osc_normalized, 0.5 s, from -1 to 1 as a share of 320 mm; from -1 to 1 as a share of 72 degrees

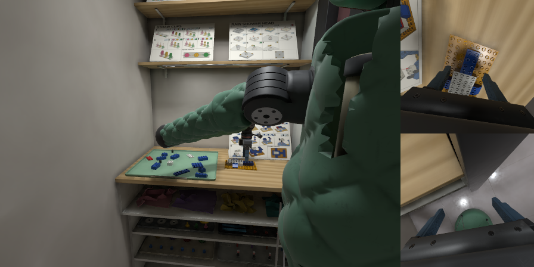R 423 -61 24, 34 0 -94, 0 -100 0, 110. L 691 352 57, 0 0 -100, -97 -25 0, 74. Base. Camera -505 241 472, 92 31 -22, 32 -95 0

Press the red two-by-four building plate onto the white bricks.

[-0.001, 0.001, 0.000, 0.000, 0.000, 0.000, -1.00, -0.045, 0.300, 0.005, -0.004, -0.001, 0.464, -0.35, 0.000, 0.000, 0.000]
